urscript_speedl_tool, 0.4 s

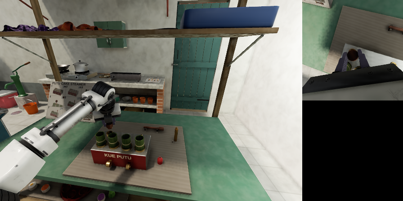R -210 360 527, -16 90 42, 93 0 36, 31. Base. Head 20 24. Camera 540, 0 41 91, 100 0 0

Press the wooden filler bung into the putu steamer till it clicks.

speedl(in_tool([-0.008, -0.015, 0.051, 0.05, 0.00, -0.07]), a=5)
rq_move(203)
set_base([0.000, 0.000, 0.000])
set_head([0.00, 0.00])
